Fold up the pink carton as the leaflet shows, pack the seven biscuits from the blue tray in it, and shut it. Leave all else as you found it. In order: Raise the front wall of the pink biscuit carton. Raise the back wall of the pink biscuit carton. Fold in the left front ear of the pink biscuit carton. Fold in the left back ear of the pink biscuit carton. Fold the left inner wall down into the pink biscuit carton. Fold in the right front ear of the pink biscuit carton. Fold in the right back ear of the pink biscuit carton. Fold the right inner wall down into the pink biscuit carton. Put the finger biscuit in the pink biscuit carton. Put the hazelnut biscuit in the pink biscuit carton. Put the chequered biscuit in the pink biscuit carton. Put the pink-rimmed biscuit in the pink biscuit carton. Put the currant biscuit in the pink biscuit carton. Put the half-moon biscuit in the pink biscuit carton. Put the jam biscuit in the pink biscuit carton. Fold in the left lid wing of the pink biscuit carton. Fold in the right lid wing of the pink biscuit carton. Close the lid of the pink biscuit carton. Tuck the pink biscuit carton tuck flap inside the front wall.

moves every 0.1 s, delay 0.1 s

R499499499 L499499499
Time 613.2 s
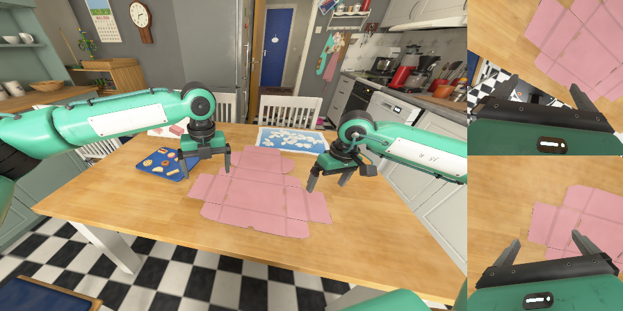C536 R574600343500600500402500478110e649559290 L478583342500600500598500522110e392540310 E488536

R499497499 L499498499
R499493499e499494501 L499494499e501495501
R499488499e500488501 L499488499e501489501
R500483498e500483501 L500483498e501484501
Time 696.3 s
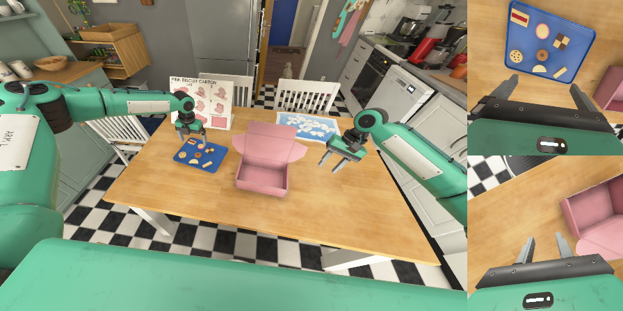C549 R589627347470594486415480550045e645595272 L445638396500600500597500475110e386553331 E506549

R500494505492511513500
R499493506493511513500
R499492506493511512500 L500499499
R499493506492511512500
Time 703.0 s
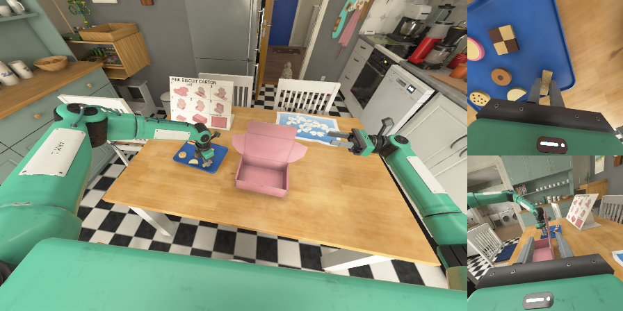C549 R593607369403500525525505597045e638614263 L462665385500600500561501421018e395566336 E506549

L508471487500486500500e498485500
L510479484500483500500e500488501
L511484484500482499500
L511486483500482500500
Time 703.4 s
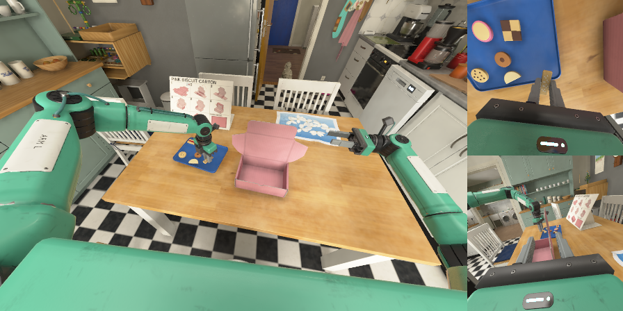C549 R593607369403500525525505597045e639614263 L467655379500600501579500438018e394560336 E506549

L512487482499482500500
L515487482499482500500
L520487481500482500500
L531488480500484500500e520493508
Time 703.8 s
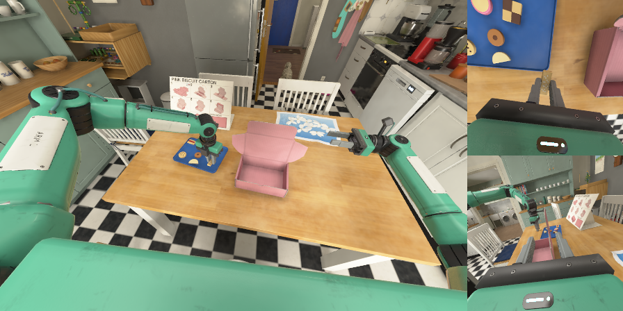C549 R593607369403500525525505597045e639614263 L474649371500600500593500462018e396557336 E506549

L542490479500487499500e532495512
L548493481500491500500e538499513
L550496484500495500500e541501512
L550499486e544504511
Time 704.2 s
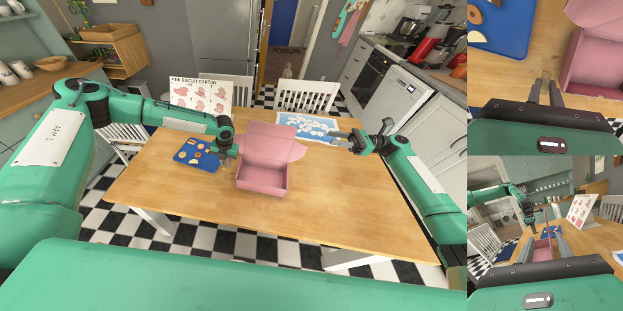C549 R593606369403500525525505597045e639614263 L494646363500600500597500476018e411554342 E506549

L550499486e545506509
L551499486e547506507
L551500485e546507504
L550499487e547507502
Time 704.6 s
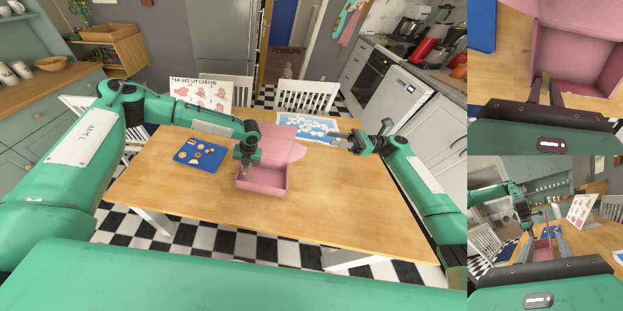C549 R593607369403500525525505597045e638614263 L517646357500600499597500476018e432557345 E506549

Re499499504 L550499487e547508499
L551498487e548508497
L548502486e547511495
L539506489e539511493
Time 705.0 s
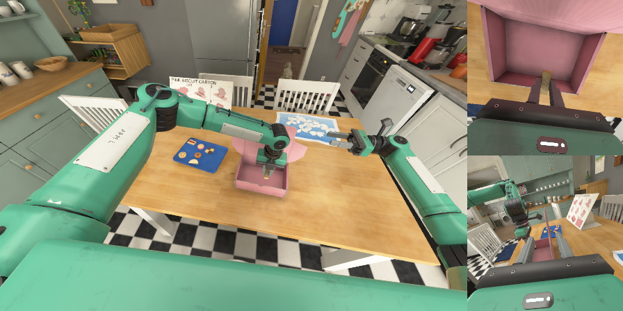C549 R593607369403500525525505597045e638614263 L540647351499600499597500476018e453560343 E506549

L528513492e530513493
Re498500504 L516510496e518511495
L507505497
L501502498
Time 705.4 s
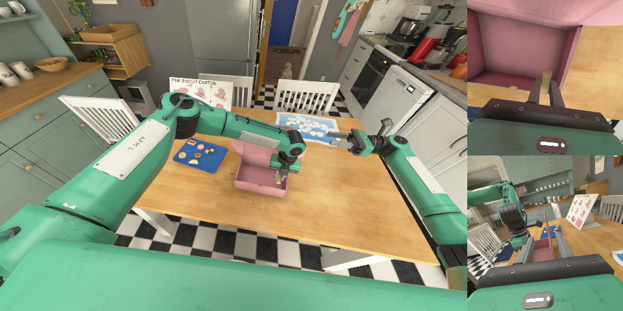C549 R593607369403500525524505597045e638614263 L548651349500600499597500476018e461564341 E506549

hold
hold
hold
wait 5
L499515501501499500500
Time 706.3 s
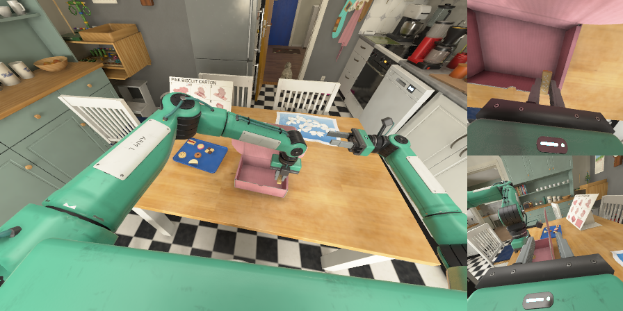C549 R593607369403500525525505597045e638614263 L548652349500600499597500476018e461565341 E506549

L500531503
L500537502500499500500
L500536500e508523494
L499529499e507518495
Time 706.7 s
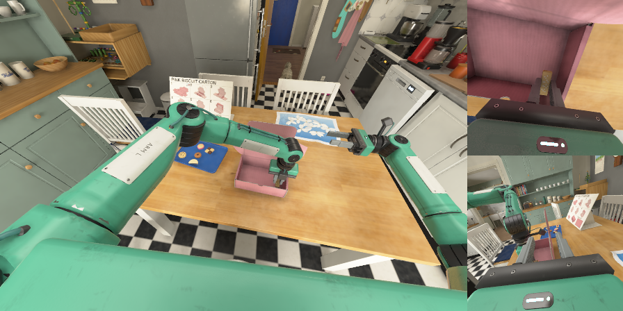C549 R593607369403500525525505597045e638614263 L549665350499600499598500478018e464575339 E506549

L499520499501500499509e505514496
L499510499
hold
L499499499500500500500
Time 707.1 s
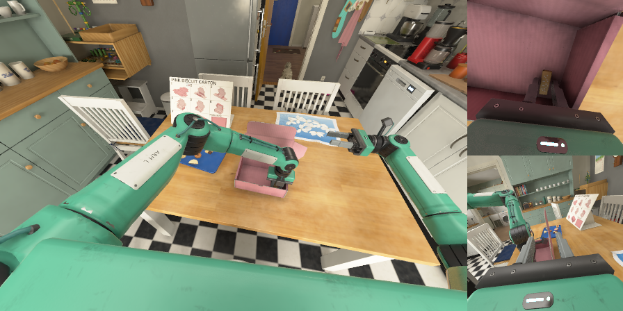C549 R593607369403500525525505597045e638614263 L549674350500600500598500478027e465579339 E506549

L499498499
hold
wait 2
L499480499
L499460499
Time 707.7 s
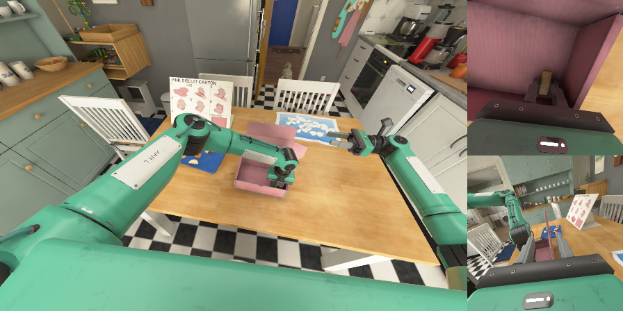C549 R593607369403500525525505597045e638614263 L549673350500600500598500478027e464576339 E506549

L498451500e494471506
L495452500e492469505
L482460503
L466473508
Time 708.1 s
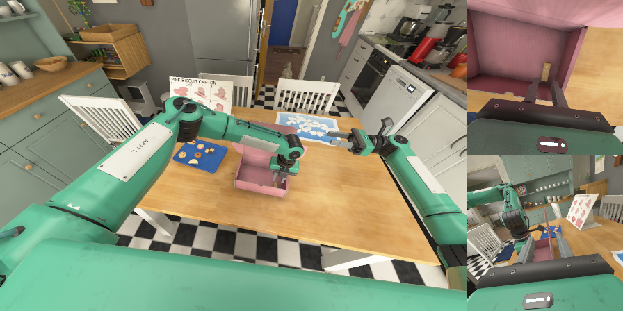C549 R593607369403500525525505597045e638614263 L547652351500600500597500478027e458563342 E506549

L454487510
Re500500503 L450496511e457493506
L449500510e456493503
L449499510e457495501
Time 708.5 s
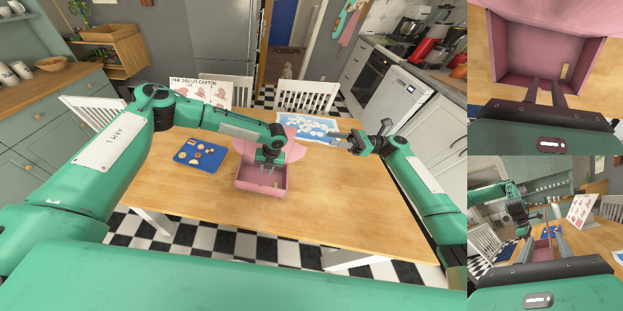C549 R593607369403500525524505597045e639614263 L528647355501600500598500478027e438558345 E506549

L449499510e458497499
L449499511e458498497
Re498501504 L449500511e458498495
L449500511e458497492
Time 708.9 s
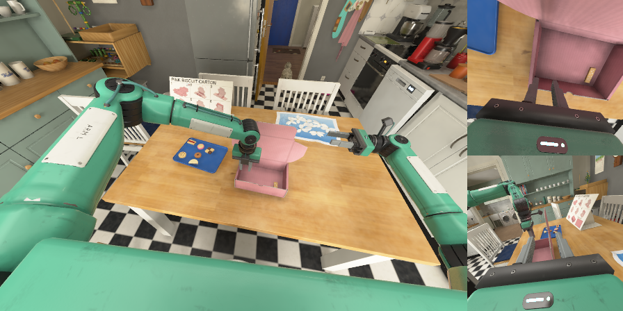C549 R593607369403500525525505597045e638614263 L508647360500600500597500478027e423557344 E506549

L450500511e461500491
L451499513499500501530e461500489
L452503517e466503489
L454506522500500500500e470504489
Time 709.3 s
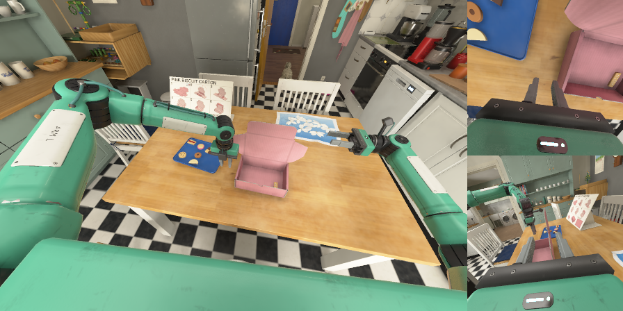C549 R593607369403500525525505597045e639613263 L484646366500600500597500478039e401555339 E506549

L457509527e477506491
L461512529e485510494
L465514533e493510497
L467515536
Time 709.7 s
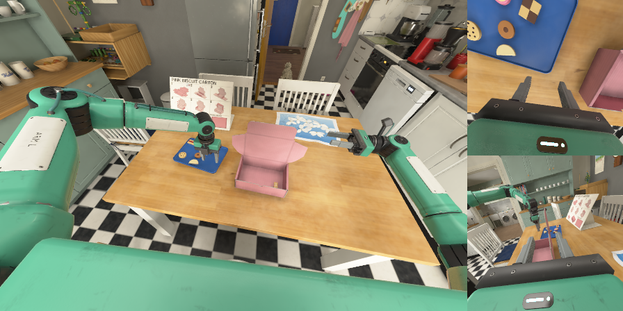C549 R593608369403500525525505597045e639614263 L466652379500600499597500478057e393560335 E506549

L469515537
L470515536
L473513532
L477511526
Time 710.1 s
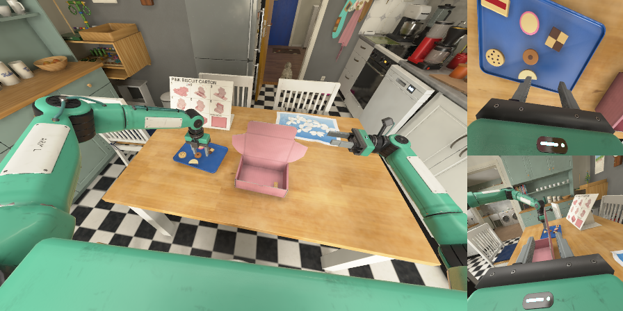C549 R593607369403500525525505597045e639614263 L452659395500600499597499478057e393565335 E506549

L486507516
L493503508
L497500503
hold
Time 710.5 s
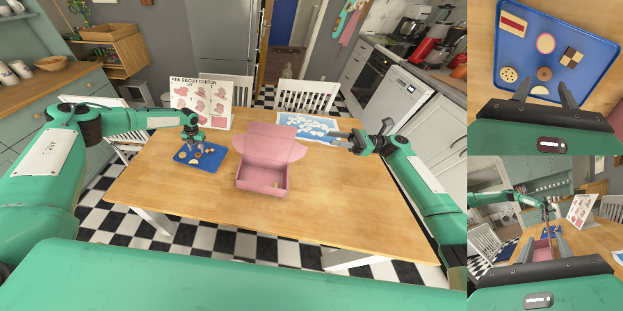C549 R593607369403500525525505597045e639614263 L447662402500600499597499478057e394568335 E506549

hold
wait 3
L500499498
hold
hold
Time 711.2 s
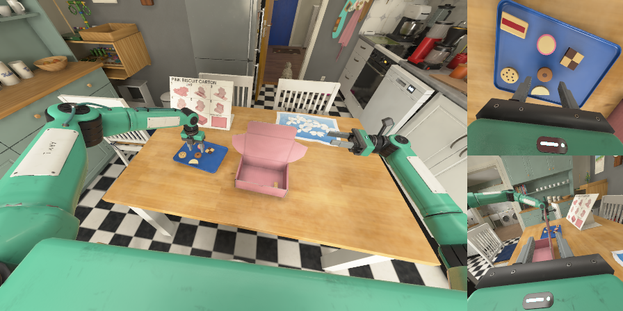C549 R593607369403500525525505597045e639614263 L447662402500600500597500478057e394568335 E506549

hold
L499512499500500500497e508505503
L499524499
L499525499
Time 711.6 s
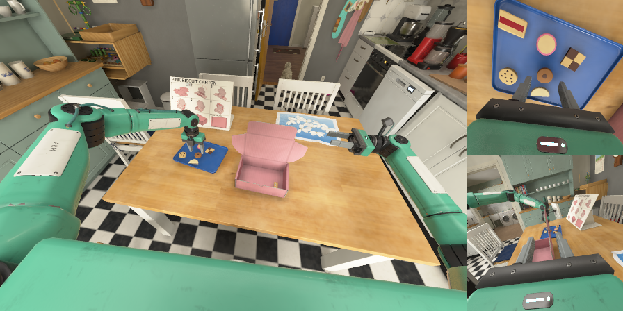C549 R593607369403500525525505597045e639614263 L447668402500600499597500478054e396571336 E506549

L500519499
L499509499
L499502499
hold
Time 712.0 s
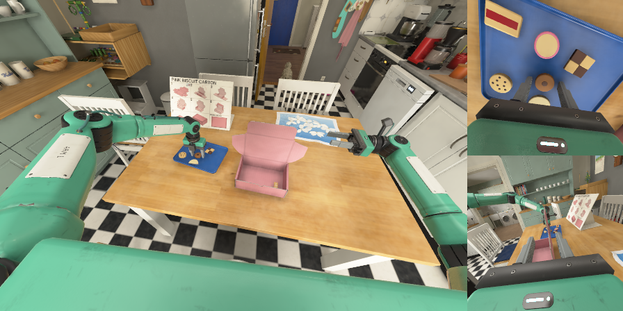C549 R593607369403500525525505597045e639614263 L447673402500600500598500478054e397574336 E506549

L500499499501500500483
hold
L499499499500500500500
L499499499500500500497
hold
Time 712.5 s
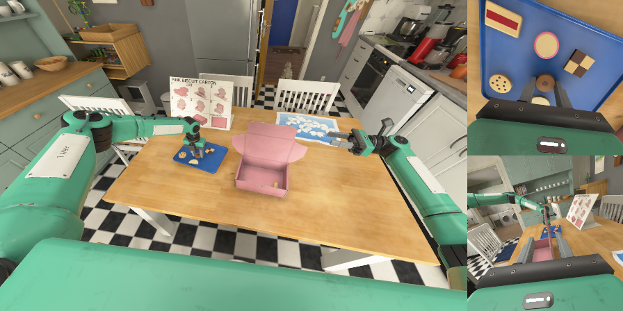C549 R593607369403500525525505597045e639614263 L447673402500600500597500478038e397574336 E506549

hold
L500481499
L503463496
L513461485e495477501
L526469474e500478502
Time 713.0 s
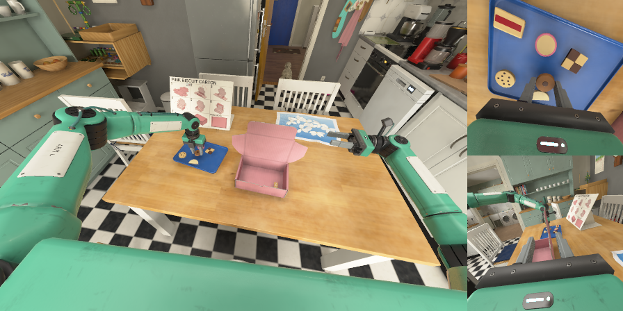C549 R593607369403500525525505597045e639614262 L448663401500600501597500478038e394566335 E506549

L533476468
L536481465
L539483465
L541484467e517489507
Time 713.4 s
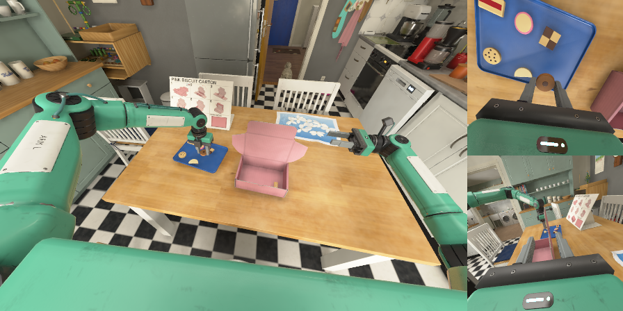C549 R593607369403500525525505597045e639614263 L463652387500600501597500478038e395559336 E506549

L544487471499500500500e525491510
L547489475e530496511
L550492480e537498512
L551495484
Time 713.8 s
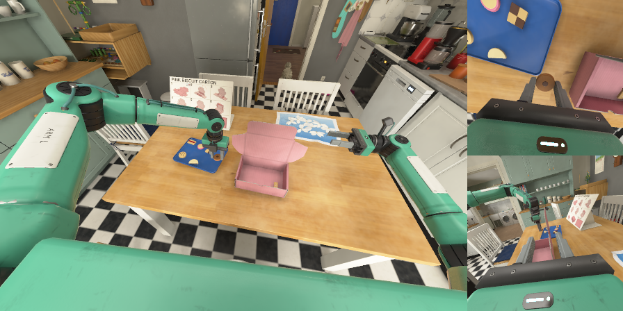C549 R593607369403500525525505597045e639614263 L484647375499600500597500478038e408556341 E506549

L553497488
L553499491e545506508
L553499491e549506507
Re497498504 L553498492e549507504
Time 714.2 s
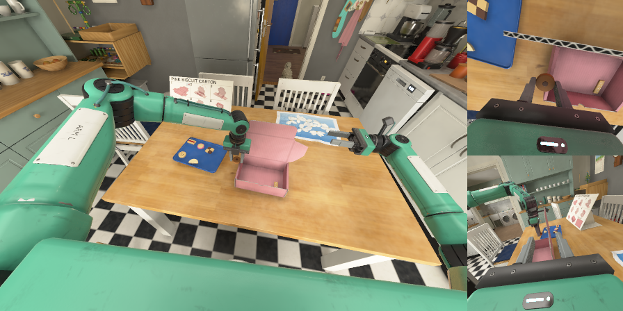C549 R593606369403500525525505597045e639613263 L507646370499600500597500478038e428557344 E506549

L553499492e550508501
L553501491e550510498
L554498492e551508495
Re498501503 L551500492501500499500e550511492
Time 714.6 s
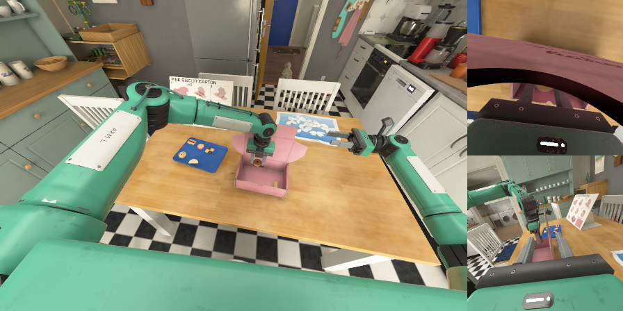C549 R593607369403500525525505597045e638614263 L532646367499600499597500478038e450560344 E506549

L541506493e543514492
L529512495
L516511497
L507505498
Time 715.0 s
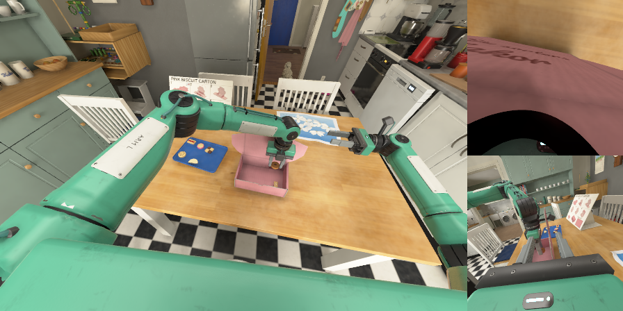C549 R593606369403500525525505597045e638614263 L548649364500600500598500478038e463565341 E506549

L502501498
hold
hold
hold
